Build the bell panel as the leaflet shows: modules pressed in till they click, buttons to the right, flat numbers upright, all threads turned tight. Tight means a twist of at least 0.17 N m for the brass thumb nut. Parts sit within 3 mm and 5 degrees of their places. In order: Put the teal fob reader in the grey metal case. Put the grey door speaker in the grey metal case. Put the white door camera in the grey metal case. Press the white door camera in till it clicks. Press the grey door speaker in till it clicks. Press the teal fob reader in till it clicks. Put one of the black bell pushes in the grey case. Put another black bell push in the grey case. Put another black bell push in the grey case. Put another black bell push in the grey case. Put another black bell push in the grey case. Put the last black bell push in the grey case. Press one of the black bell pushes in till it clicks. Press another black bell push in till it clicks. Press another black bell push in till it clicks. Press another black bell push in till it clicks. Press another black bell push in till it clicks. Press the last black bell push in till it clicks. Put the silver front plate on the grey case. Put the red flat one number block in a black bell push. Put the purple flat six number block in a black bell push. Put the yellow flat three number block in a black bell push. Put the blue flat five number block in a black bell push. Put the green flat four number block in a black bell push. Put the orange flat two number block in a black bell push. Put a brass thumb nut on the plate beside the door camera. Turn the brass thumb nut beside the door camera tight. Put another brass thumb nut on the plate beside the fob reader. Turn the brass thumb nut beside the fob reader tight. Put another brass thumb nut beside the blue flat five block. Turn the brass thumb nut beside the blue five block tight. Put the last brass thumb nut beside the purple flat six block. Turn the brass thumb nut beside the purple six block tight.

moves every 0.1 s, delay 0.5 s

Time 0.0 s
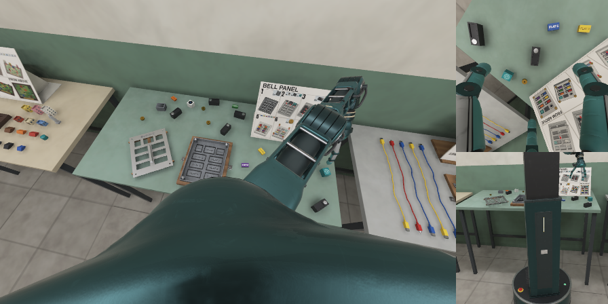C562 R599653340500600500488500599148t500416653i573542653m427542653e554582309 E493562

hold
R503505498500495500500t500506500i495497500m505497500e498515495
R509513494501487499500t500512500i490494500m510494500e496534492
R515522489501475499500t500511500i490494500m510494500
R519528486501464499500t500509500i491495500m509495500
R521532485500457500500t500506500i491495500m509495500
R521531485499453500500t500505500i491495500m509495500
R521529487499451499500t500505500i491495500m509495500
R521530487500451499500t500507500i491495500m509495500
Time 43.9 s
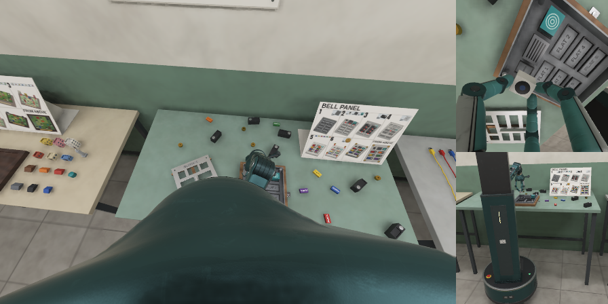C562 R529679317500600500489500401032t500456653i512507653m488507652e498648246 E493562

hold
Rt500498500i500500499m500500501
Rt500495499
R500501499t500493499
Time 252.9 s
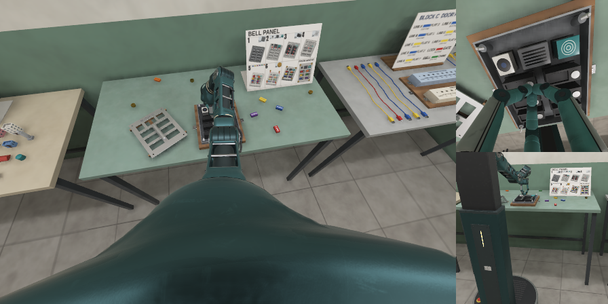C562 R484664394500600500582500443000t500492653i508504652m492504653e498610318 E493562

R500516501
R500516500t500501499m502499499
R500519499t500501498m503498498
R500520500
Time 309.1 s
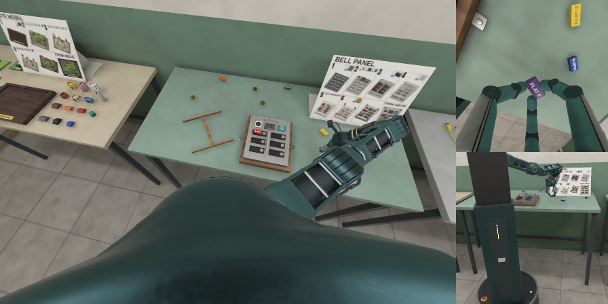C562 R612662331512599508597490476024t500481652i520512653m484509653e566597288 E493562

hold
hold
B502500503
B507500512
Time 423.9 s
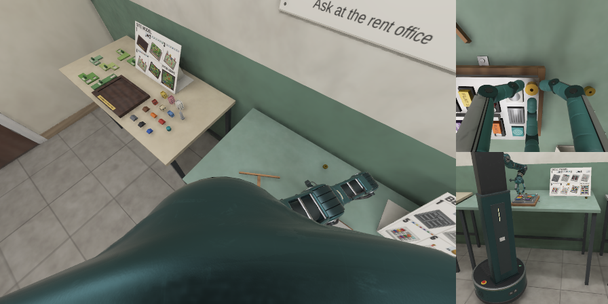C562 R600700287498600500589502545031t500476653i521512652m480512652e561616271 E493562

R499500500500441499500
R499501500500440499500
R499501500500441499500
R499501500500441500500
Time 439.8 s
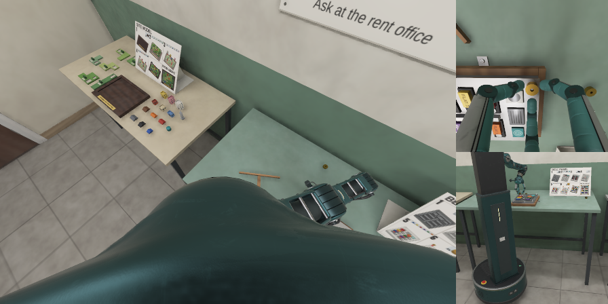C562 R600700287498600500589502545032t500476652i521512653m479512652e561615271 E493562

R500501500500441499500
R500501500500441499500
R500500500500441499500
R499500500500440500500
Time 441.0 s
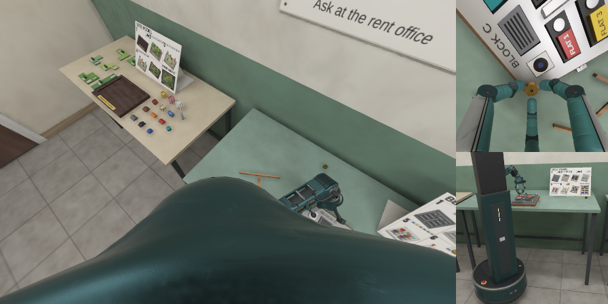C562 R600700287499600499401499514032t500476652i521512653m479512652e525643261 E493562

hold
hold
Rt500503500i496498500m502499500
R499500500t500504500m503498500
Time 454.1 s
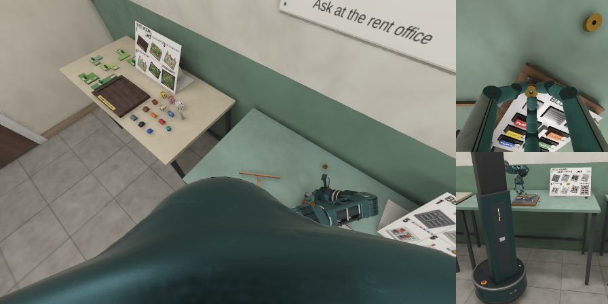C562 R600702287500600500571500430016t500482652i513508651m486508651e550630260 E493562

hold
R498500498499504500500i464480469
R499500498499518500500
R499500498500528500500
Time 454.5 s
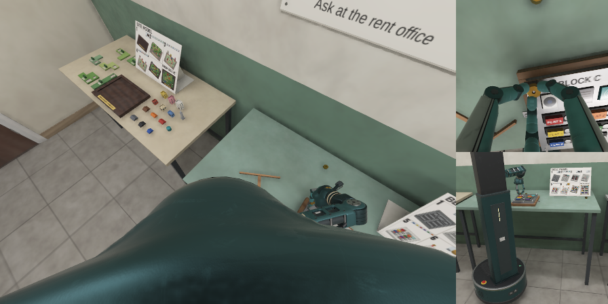C562 R600701287500600500513500401017t500486651i516509652m485509652e539638255 E493562

R498500498500522500500
hold
Ri464481470m539477467
Ri464481470
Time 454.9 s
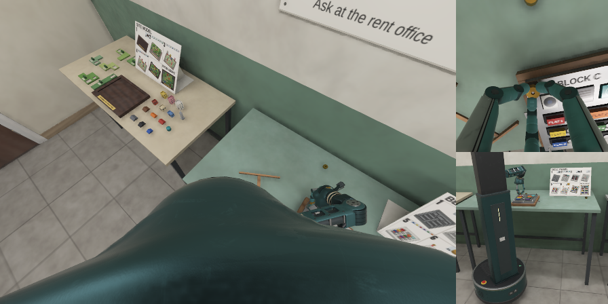C562 R600701288500600500510500400016t500486651i514508652m484509652e537638255 E493562

R498501499500502500500i464481470
Ri464481470
Rt499527483i464481470m539477466
Rt500520489i472486481m530482479
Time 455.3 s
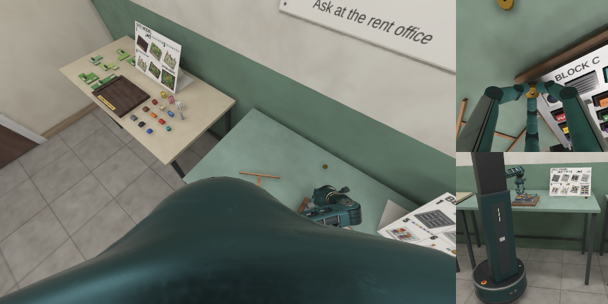C562 R600701288500600500484500401017t500486651i514508652m483510652e533640255 E493562

R498500499t500506497i491496496m510494496
R498499499t500499500i501500500m499500500
R498498500m499501500
R499496500t500500499i501500499m498501500
Rt500499499i501500499m498501500
Rt500494500i505503499m495503500
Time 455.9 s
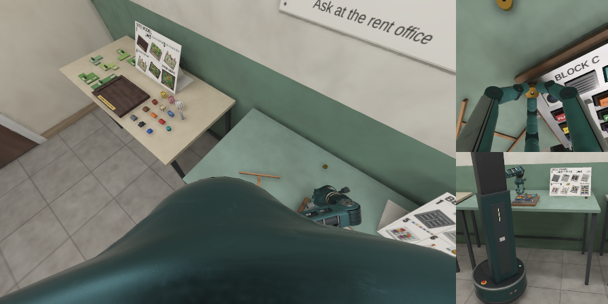C562 R600701288500600501484501401017t500485651i514508652m483510652e533641255 E493562

Rt500491501i507504500m495503500
hold
hold
R498492503499489500500t500498500
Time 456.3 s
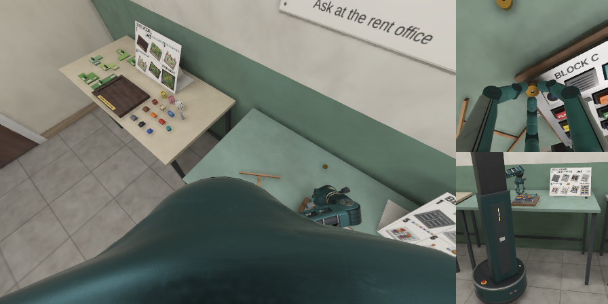C562 R600701288500600500483500402022t500483652i517510653m482511653e533641255 E493562

R496485506499477500500
R492483514500465500500
R485487522500456501500
R481493528500451500500
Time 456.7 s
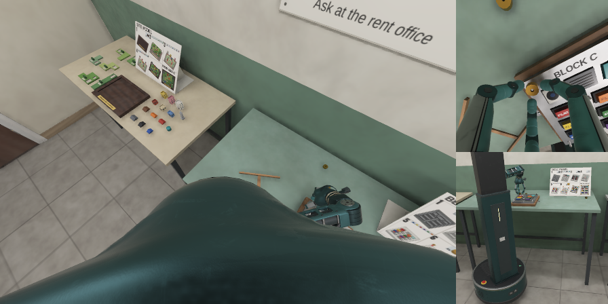C562 R600700287500600500482500402036t500475652i523513652m477513653e533641255 E493562

R479499532500450499500
R482504535499450496500
R488506537500451492500
R497504538501453488500
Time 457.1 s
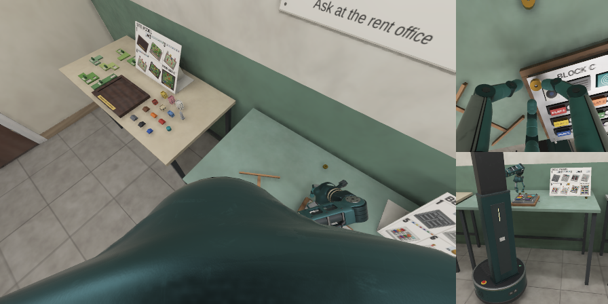C562 R598696290500600500511499401038t500473652i524514652m476514653e536639257 E493562

R504502537501454485500
R507499535501454484500
R506498532501453484500
R503497528499452486500
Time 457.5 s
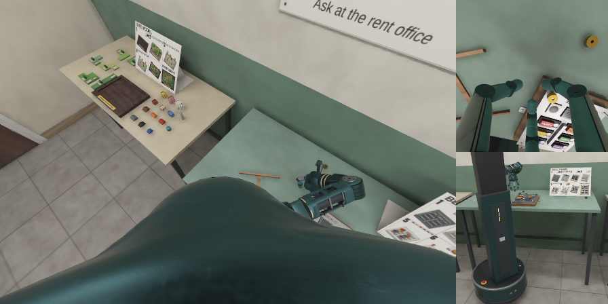C562 R590695303504600500574497432038t500473652i524514652m476514653e541635265 E493562

R499497525497451488500
R493499520494451491500
R489500516492451493500
R484501511490451496500
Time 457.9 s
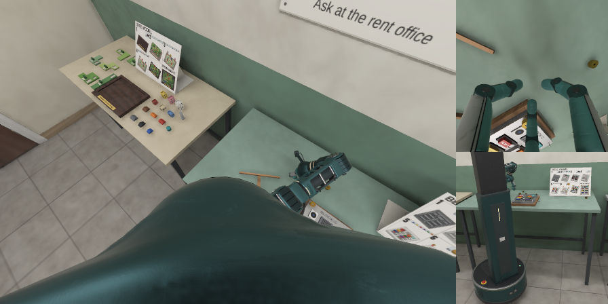C562 R591696318522597509597479492038t500473652i524514652m476514653e541631275 E493562

R479501507487451499500
R474502503485452501500
R470502501484453503500
R467501502483453504500
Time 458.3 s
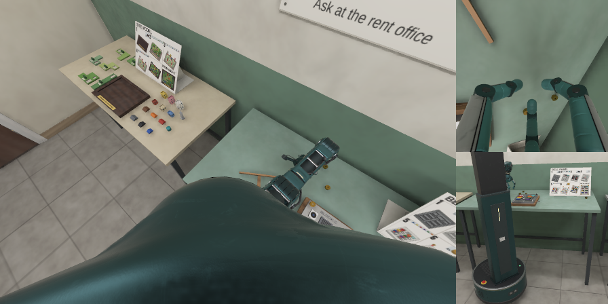C562 R591695329527594523575465556038t500473652i524514652m476514653e540629283 E493562

R466498506484453504500
R469497516488452503500
R472496525492451501500
R474497532496450500500
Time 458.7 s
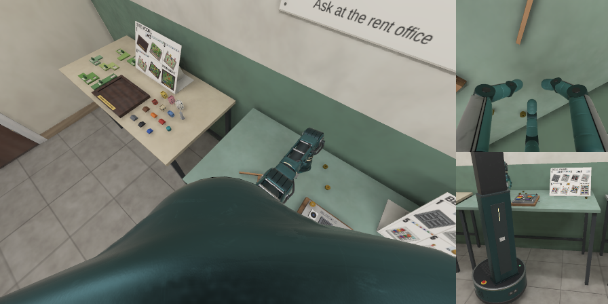C562 R583695332513597521518477596038t500473652i524514652m476514653e535628288 E493562

R476500534499451499500
R479502530500459499500
R484501524501469500500
R491500514501483500500
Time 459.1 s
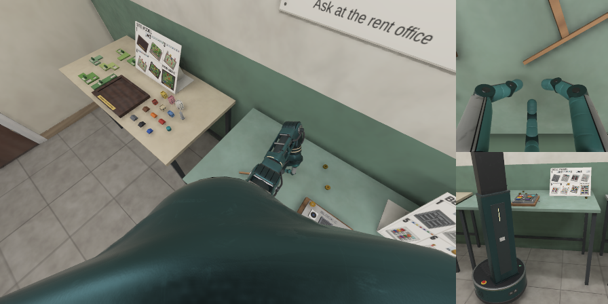C562 R569695335500600503453497588038t500473652i524514652m476514653e527629293 E493562

hold
hold
hold
B497500496
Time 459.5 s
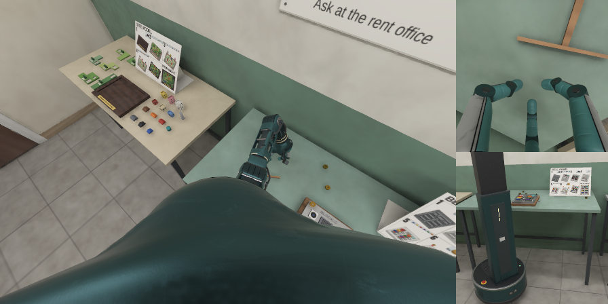C562 R560695348500600499408501539038t500473652i524514652m476514653e518631294 E493562

B490500483
B479501464
R502499497 B470501447
B464502438
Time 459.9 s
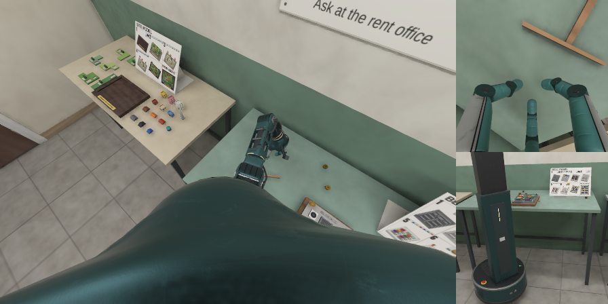C562 R557695351500600499403500525038t500473652i524514652m476514653e517631295 E493562

B462502435
R500499498 B463502437
B469502448
B478501463
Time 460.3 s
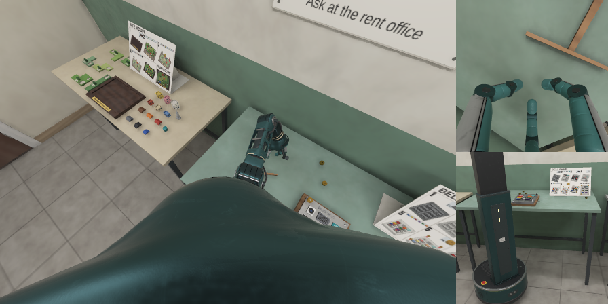C562 R558695350501600499403501525038t500473652i524514652m476514653e517631293 E493562

R498501503 B489500482
R498502504 B503500489
R498502504 B520500481
B536499463
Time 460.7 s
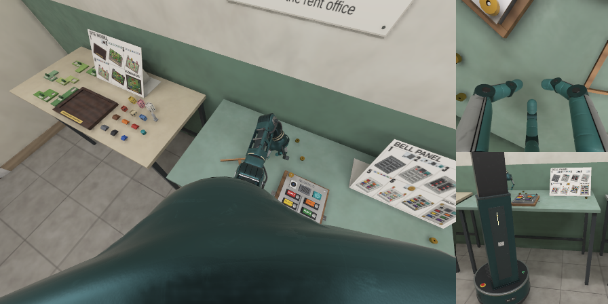C562 R557695352500600500403500525038t500473652i524514652m476514653e516631295 E493562

R501502504 B548498447
B556497438
B559497437
B556497440
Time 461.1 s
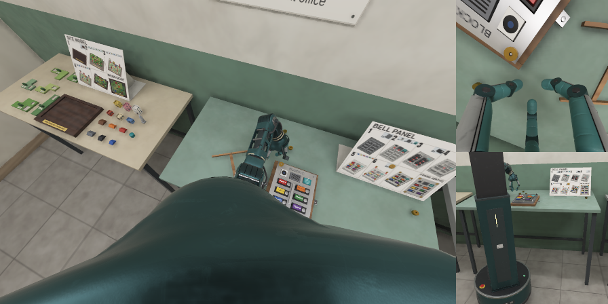C562 R557695352500600500403500525038t500473652i524514652m476514653e517632296 E493562

B547498449
B535499462
B519499480
R499498496
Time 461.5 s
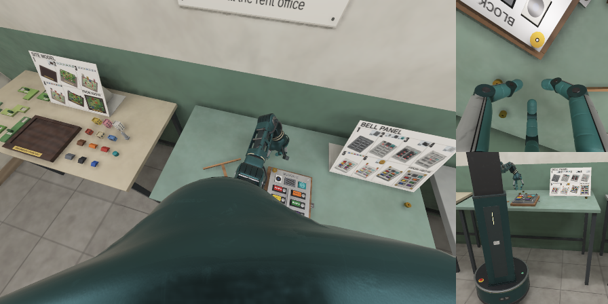C562 R558695351500600500403500525038t500473652i524514652m476514653e517631295 E493562

R498498496
hold
R500499500
hold
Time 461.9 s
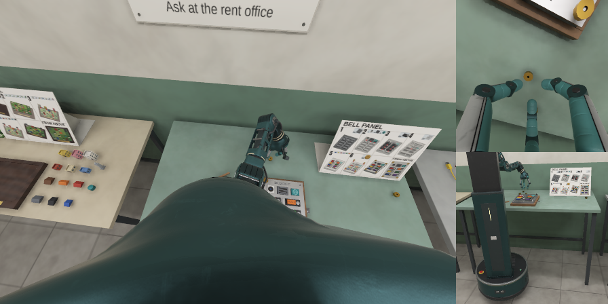C562 R558695350500600499403500525038t500473652i524514652m476514653e517631293 E493562

hold
hold
hold
R500500498
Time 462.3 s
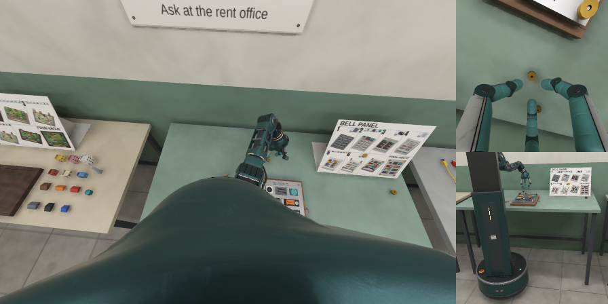C562 R557695352500600500403500525038t500473652i524514652m476514653e517632295 E493562

R500508500
R501516501
R501519502
R501517501
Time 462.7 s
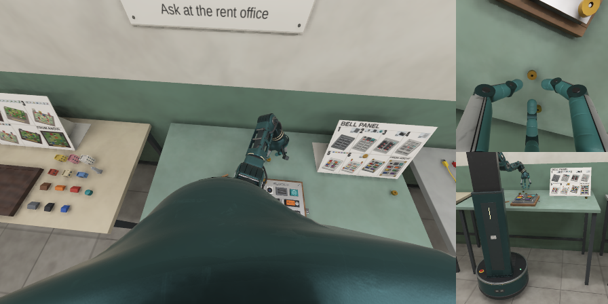C562 R557695351500600500403500525038t500473652i524514652m476514653e517631294 E493562

R500510500
R500503499501499500500
hold
R500500499500500500500
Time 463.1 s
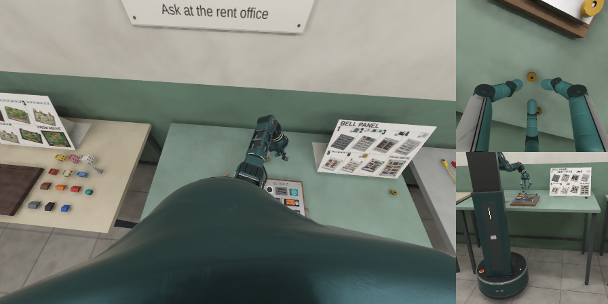C562 R558698351500600500403500525038t500473652i524514652m476514653e517631295 E493562

hold
hold
R500507499500501500500
R499514498
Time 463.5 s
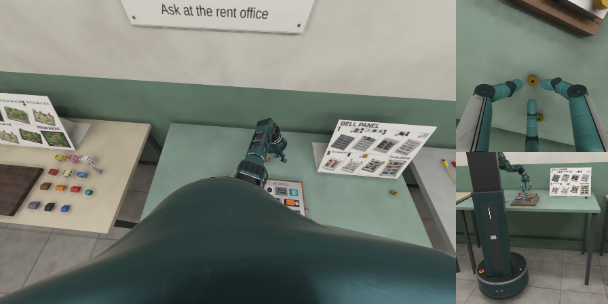C562 R558703352500600500403500525038t500473652i524514652m476514653e517630296 E493562

R499517498500501500500
R500517499
R500514500
R500510500
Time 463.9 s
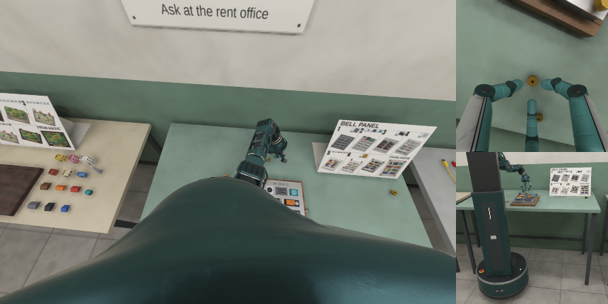C562 R558703351500600500403500525038t500473652i524514652m476514653e517630296 E493562

R500505500
hold
R500500500
hold
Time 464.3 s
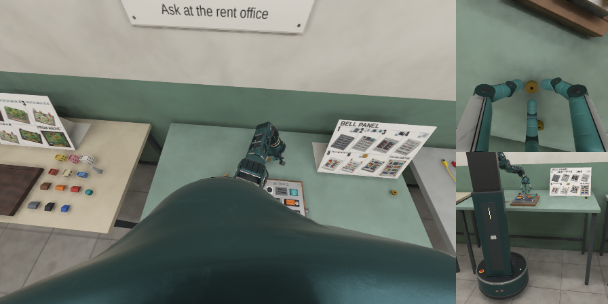C562 R558709351500600500403500526038t500473652i524514652m476514653e518629298 E493562

hold
Rt500504500i496498500m505497500
hold
Rt500504500i496498500m505497500
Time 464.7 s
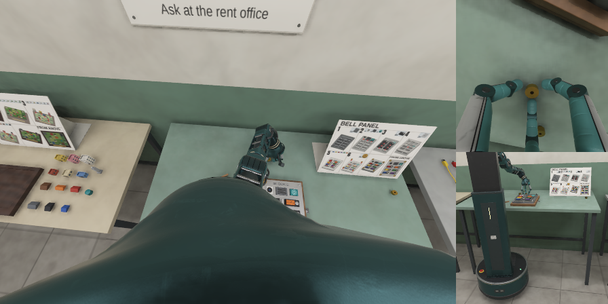C562 R558712351500600500404500526038t500473652i524514652m476514653e519627299 E493562

Rt500504500i496498500m505497500
Rt500504500i496498500m505497500
Rt500504500i496498500m505497499
Rt500504500i496498500m505497499
Rt500499500i498499500m501499499
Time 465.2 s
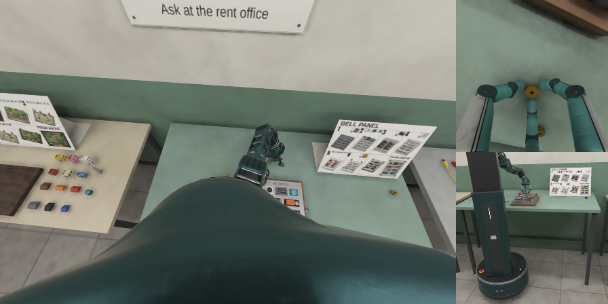C562 R558712351500600500403500526031t500476652i521512652m480512653e519627299 E493562

Rt500511495i485492492m515491492
Rt500523487i472484480m529483479
Rt500525486i470483478m530482477
Rt500522488i474485482m526485481
Ri475486483
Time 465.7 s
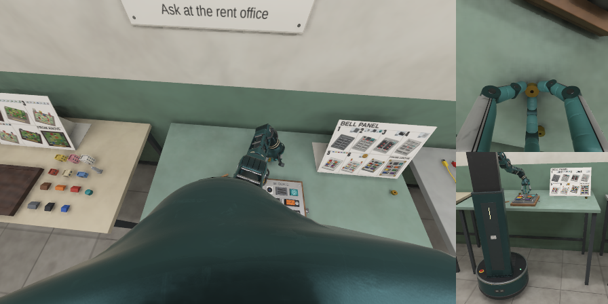C562 R558712351500600500403500526021t500481653i517510653m485509653e519627299 E493562

hold
hold
R500490500
R500479500
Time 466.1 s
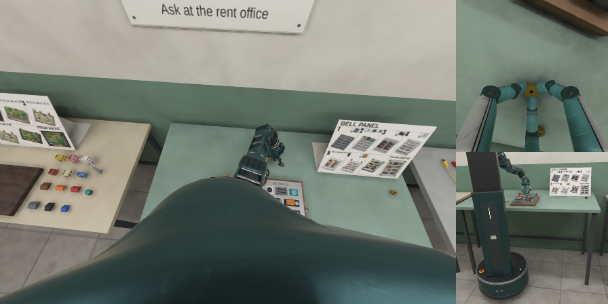C562 R558712351500600500404500526017t500481652i514508651m487508652e519627299 E493562

R501466498500499500500
R504458494500496500500t500526485i472483479m528483478
R515463480500489500500t500528482i469481475m531481474
R526476466499483501500t500531480i466480472m534479470
R534488456499478501500i467480472m534479471
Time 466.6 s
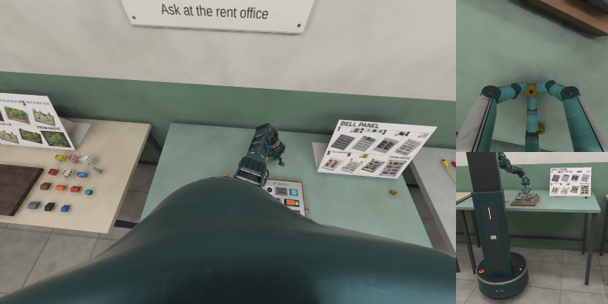C562 R558709351500600500404500526017t500481652i514508651m487508652e518628298 E493562

R537495454500476501500i467480472m534479471
R537500453500476500500i467480472m534479471
R535502454500477499500i467479472m534479471
R532503458500480499500i467479472m533479471
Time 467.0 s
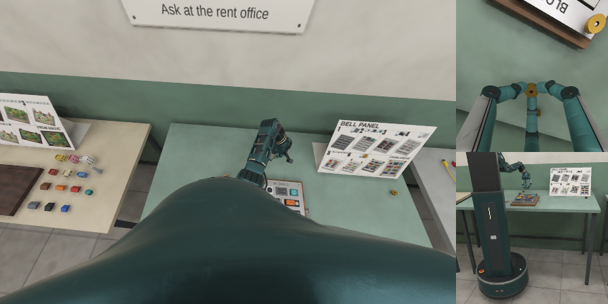C562 R562695345500600500401500516017t500482652i514508651m487507651e517634290 E493562

R529502463500484499500i467479472m533479471
R523501471500490499500i467479472m533479471
R515501480500494500500i467479472m533479471
R508501490500497500500t500528482i469480475m531480474
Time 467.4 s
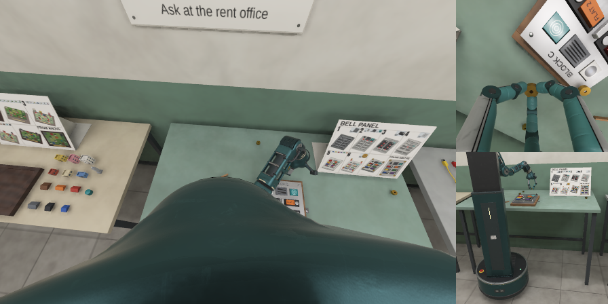C562 R576693327499600500401499483016t500482652i514508651m487507651e518641274 E493562

Rt500523487i476484483m525483482
Ri477484484m524484483
Ri477484483m524484482
Ri477484483m524483482
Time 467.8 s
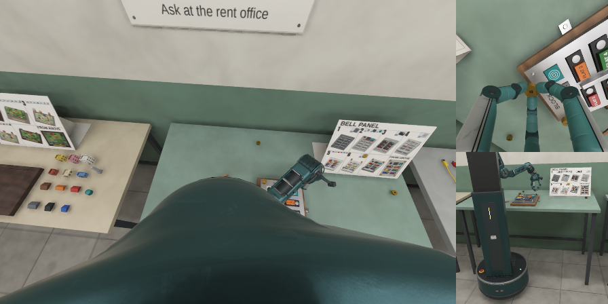C562 R587693313500600500407500464016t500482652i514508651m487507651e520644265 E493562

Ri477484483m524483482
Ri477484483m524483482
Ri477484483m524483482
Ri477483483m524483482
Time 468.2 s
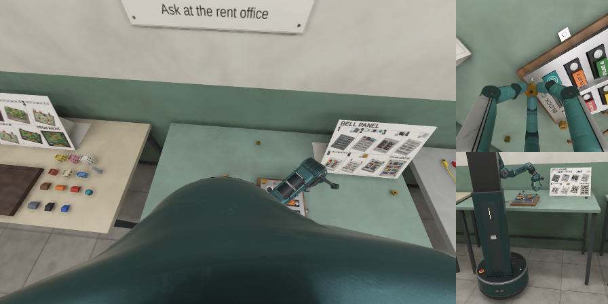C562 R589694311500600500407500462017t500482652i514508651m487508652e521644264 E493562

Ri477483483m524483482
R500501500i477483483m524483482
R500507499500497500500i477483483m524483482
R500513499500495500500i477483483m524483482
R500514499500496500500i477483483m523483482
R500512499i477483483m523482482
R500510500i477483483m523482482
R500508500i477483483m523482482
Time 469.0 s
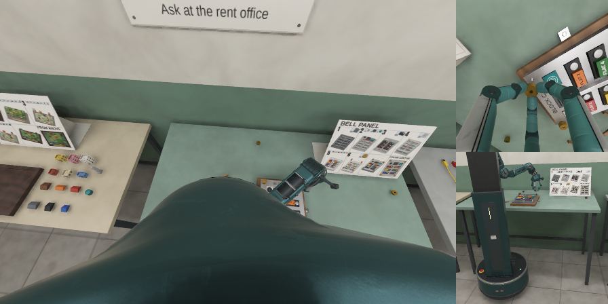C562 R589694311500600500408500462017t500482652i514508651m487508652e521644264 E493562

Ri477483484m523482483
R500501500i477483484m523482483
Rt500524486i476482482m525481481
Rt500523487i477482483m523482482
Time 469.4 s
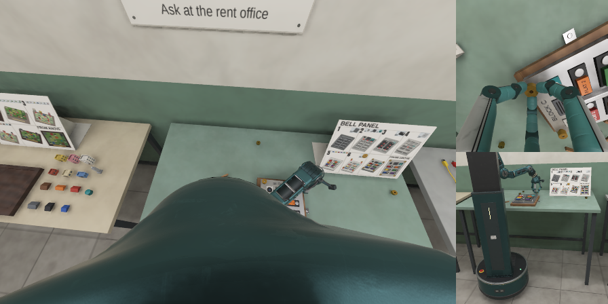C562 R589700311500600500409500458017t500482652i514508651m487508652e520644263 E493562

Ri477482483m523482482
Ri477482483m523482482
Ri477482483m523482482
Ri477482483m523482482
R500500500500503500500i478482483m523482482
R500501500500521500500i478482483m523482482
R500501501499541500500i478482483m523482482
R501501501499554500500t500525486i476481482m525481481
R501501501500558500500t500528483i473480478m528479477
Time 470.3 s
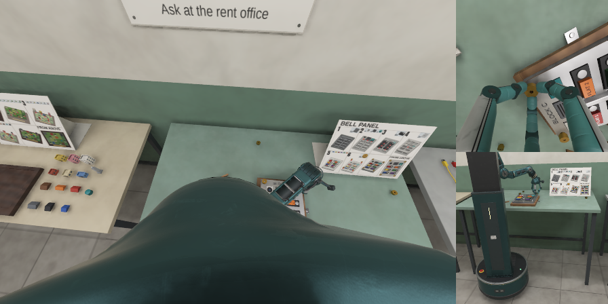C562 R589701311500600500409500458017t500482652i515508651m487508652e520644263 E493562

R501500501500559500500t500530480i470478474m531478473
R501500501500560500500t500532479i468477473m532477471
R502500500499559500500i469478473m532477471
R502500500499559501500t500531480i469478473m532477471
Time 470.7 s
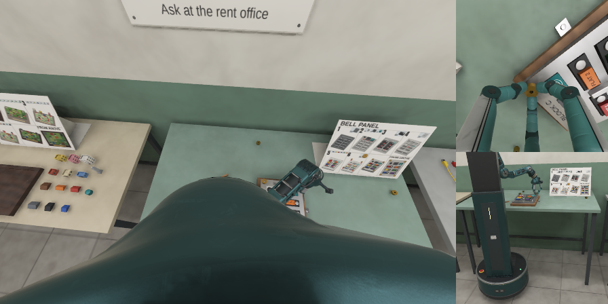C562 R589701311500600500401500485017t500482652i514508651m487508652e521643266 E493562

R502500500500559501500i469477473m532477471
R502500500500559500500i469477473m532477472
R501500499500559500500i469477473m532477472
R501500499500559500500i469477473m532477472
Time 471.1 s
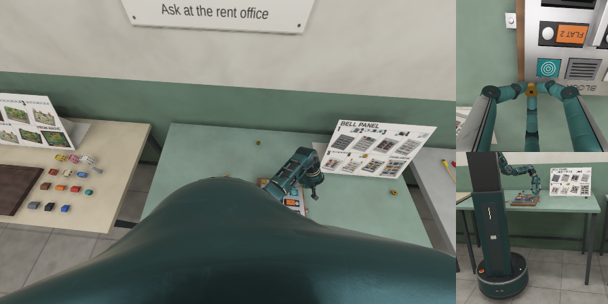C562 R589701311500600501423500563016t500482651i514508651m487507652e528637276 E493562

R501500499501559500500i469477473m532477472
R500500498502558500500i469477473m532477472
R500500498502558500500i469477473m532477472
R500500499501559501500i469477473m532477472
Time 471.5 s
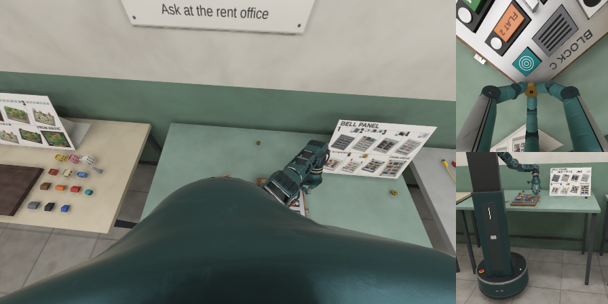C562 R590701311501600500496500600016t500482651i514508651m487507651e542625286 E493562

R500500499501560501500i469477473m531477472
R500500499501560500500i469477473m531477472
R500500499502559499500i469477474m531477472
R499501499502560499500i469477473m531477472
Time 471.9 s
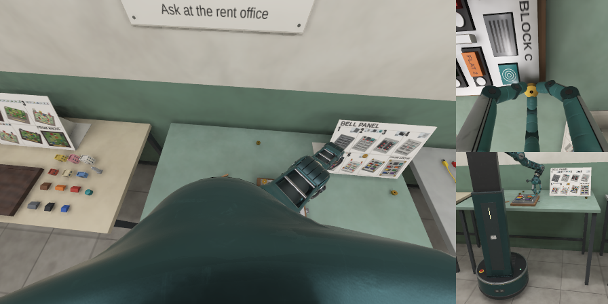C562 R590701311501600500571499570016t500482651i514508651m487507651e555611289 E493562

R499500499502560499500i469477473m531477472
R499500500501560499500i469477473m531477472
R499501500501560499500i469477473m531477472
R499501500501560499500i469477473m531477472
